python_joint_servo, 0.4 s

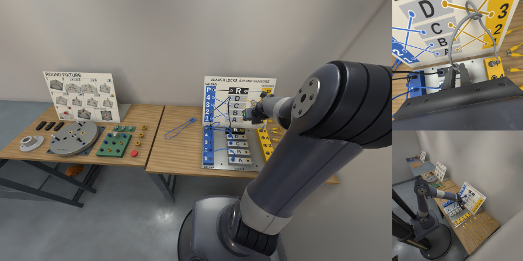R joints 15 22 102 22 27 -37, 534 -87 143, 52 4 -85, 9 -100 1, 13. Torso joints 502. Base. Camera 17 158 662, 63 4 -78, 6 -100 0
arm.servo_j([0.263, 0.382, 1.784, 0.387, 0.477, -0.654])
arm.gripper.move(0.013)
torso.move(0.502)
base.move(0.000, 0.000, 0.000)

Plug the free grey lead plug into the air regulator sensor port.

arm.servo_j([0.261, 0.490, 1.837, 0.555, 0.332, -0.835])
arm.gripper.move(0.000)
